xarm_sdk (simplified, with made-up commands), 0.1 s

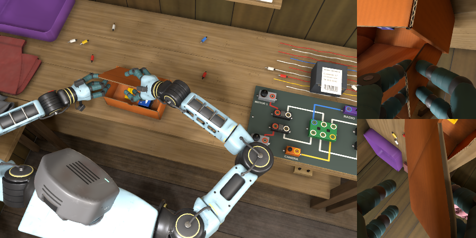R 510 77 217, 27 84 -48, -78 -10 -61, 46, tips 18 -31 131, 19 31 131, -19 32 131, -19 -31 131. L 540 212 128, 76 -55 -35, 53 83 -18, 0, tips 19 6 131, 19 -10 133, -19 -10 133, -19 7 131. Base. Camera 11 -263 1181, 38 14 -91, 25 -97 -4
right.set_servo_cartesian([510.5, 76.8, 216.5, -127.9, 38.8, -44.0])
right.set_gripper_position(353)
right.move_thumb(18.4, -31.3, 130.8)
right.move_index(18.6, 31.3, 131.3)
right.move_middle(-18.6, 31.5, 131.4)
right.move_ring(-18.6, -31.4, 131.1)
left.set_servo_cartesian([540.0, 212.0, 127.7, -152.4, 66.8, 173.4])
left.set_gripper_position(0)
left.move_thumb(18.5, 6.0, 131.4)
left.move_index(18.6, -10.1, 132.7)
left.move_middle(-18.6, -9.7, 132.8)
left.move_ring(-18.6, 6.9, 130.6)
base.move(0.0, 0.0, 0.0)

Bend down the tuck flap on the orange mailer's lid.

right.set_servo_cartesian([510.6, 76.7, 216.2, -127.9, 38.9, -44.0])
right.set_gripper_position(180)
right.move_thumb(18.4, -20.1, 130.7)
right.move_index(18.6, 20.0, 131.2)
right.move_middle(-18.6, 20.2, 131.4)
right.move_ring(-18.6, -20.1, 131.1)
left.set_servo_cartesian([542.6, 210.4, 127.1, -151.3, 67.1, 171.4])
left.move_thumb(18.5, 7.0, 131.4)
left.move_index(18.6, -11.1, 132.7)
left.move_middle(-18.6, -10.7, 132.8)
left.move_ring(-18.6, 7.9, 130.6)
base.move(0.1, 0.0, 0.0)
